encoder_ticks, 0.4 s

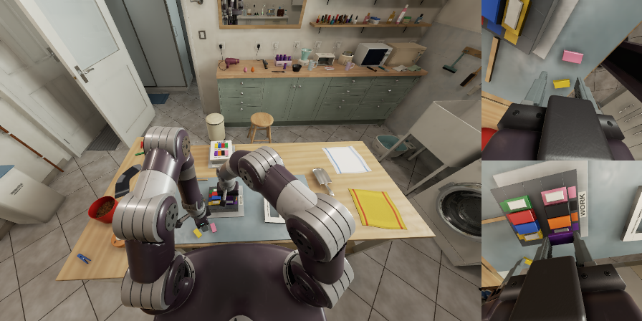R joints -35 26 51 70 0 33 34, 398 45 118, 0 0 -100, 1 -100 0, 44. L joints -6 35 27 128 -2 -10 -59, 296 166 81, -1 -1 -100, -91 -41 1, 56. Torso joints 781. Base. Camera 21 0 854, 65 -2 -76, -3 -100 0
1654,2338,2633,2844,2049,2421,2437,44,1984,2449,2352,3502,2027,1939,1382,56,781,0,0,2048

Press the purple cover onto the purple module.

1654,2352,2634,2837,2050,2414,2436,33,1984,2457,2354,3497,2033,1936,1377,56,781,0,0,2048
